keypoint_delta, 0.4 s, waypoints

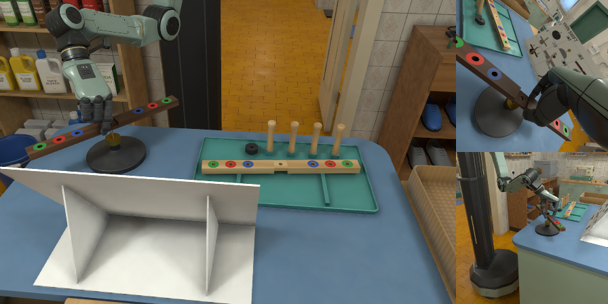R -331 515 782, -12 99 -9, 62 0 -78, 15, tips 20 33 148, 21 80 150, 9 54 75, -13 52 68. Camera 1480, 0 61 79, 100 0 0

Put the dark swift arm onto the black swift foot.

R501509500508500488491500511t503524493i503478493m500500500r500500500
